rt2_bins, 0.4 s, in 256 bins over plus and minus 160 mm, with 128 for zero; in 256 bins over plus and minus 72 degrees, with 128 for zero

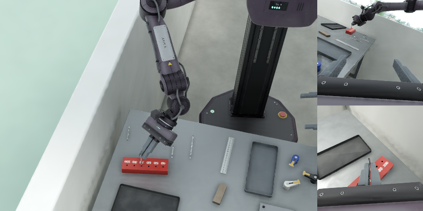R 640 -486 82, 61 -52 -60, -64 -77 0, 3. L 438 79 111, 3 -99 -11, -97 -6 25, 110. Camera 1531 -391 1437, -63 -3 -77, -6 100 1

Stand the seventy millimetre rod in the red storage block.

0 128 128 126 128 128 128 255 128 128 128 128 128 128 0
